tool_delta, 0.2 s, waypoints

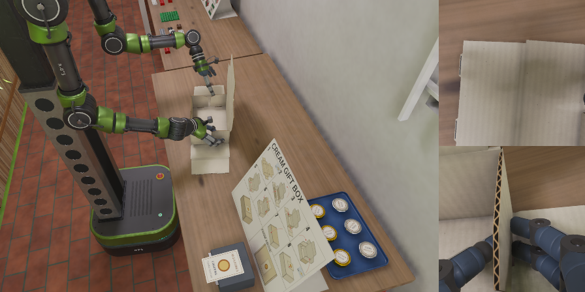R -41 1028 962, 73 69 4, 3 2 -100, 0, tips 0 -10 144, 12 6 147, -12 4 145. L -74 984 1300, 36 93 7, 2 6 -100, 126, tips 0 75 146, 12 -74 147, -12 -74 146. Base. Camera 1052, -3 74 67, 100 4 0

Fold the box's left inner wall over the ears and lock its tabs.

R490500503500499500500t500512495i500489494m500491497 L490434491500485500500t500500499i500500500m500500500 B500500500
